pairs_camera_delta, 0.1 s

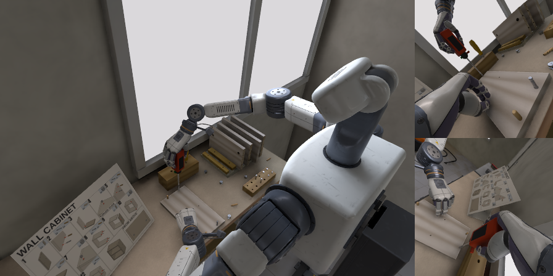R -121 100 1175, -6 78 62, -73 39 -57, 36, tips 12 23 124, 21 73 125, 5 75 125, -13 69 121, -28 71 109. L -74 339 1150, -13 42 90, 19 90 -40, 2, tips 15 -39 124, 24 -56 125, 6 -56 125, -10 -41 66, -21 -39 59. Base. Camera 1031, 4 -77 -64

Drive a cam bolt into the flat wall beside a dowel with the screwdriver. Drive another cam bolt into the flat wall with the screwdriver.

R: position x=-1 y=-3 z=-1 grip=-15 thumb thumb_x=+4 thumb_y=+33 thumb_z=-11 index index_x=-2 index_y=-19 index_z=-5 middle middle_x=+0 middle_y=-13 middle_z=-4 ring ring_x=+0 ring_y=+0 ring_z=+0 little little_x=+0 little_y=+0 little_z=+0 | L: position x=-1 y=+8 z=+4 rotation rx=-0.5 ry=-0.1 rz=-0.1 grip=+19 thumb thumb_x=-1 thumb_y=+19 thumb_z=+3 middle middle_x=+0 middle_y=+0 middle_z=+0 ring ring_x=+0 ring_y=+0 ring_z=-1 little little_x=+0 little_y=+0 little_z=+0 | base forward=+0 left=+0 turn_left=+0.0
